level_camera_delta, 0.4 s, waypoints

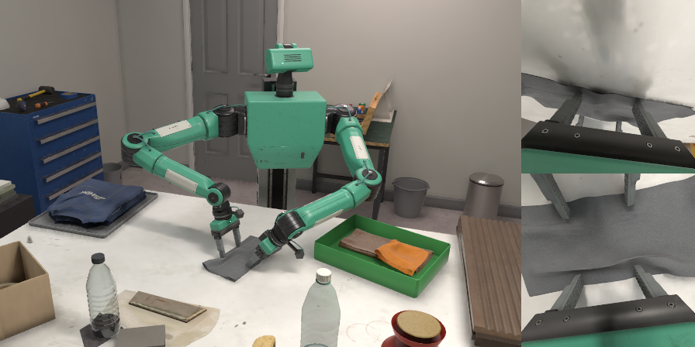R -93 872 1540, 21 97 -14, -54 0 -84, 85. L 2 869 1476, -52 79 33, -53 0 -85, 85. Base. Camera 1687, 1 35 94, 100 -2 0

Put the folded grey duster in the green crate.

R500504500501500499494 L500505500500500500494 B500500500
